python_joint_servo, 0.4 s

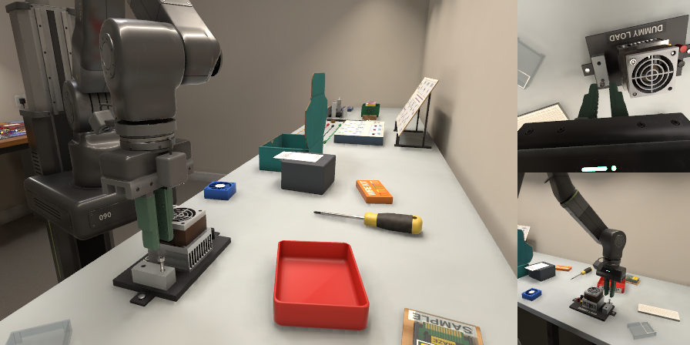R joints 11 38 94 0 48 -24, 497 -155 883, 0 0 -100, -21 98 0, 16. Torso joints 438. Camera 853 -383 1089, -60 75 -29, 78 62 -1
arm.servo_j([0.199, 0.665, 1.647, -0.001, 0.831, -0.410])
arm.gripper.move(0.016)
torso.move(0.438)

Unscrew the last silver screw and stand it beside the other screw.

arm.servo_j([0.194, 0.619, 1.649, -0.001, 0.876, 0.417])
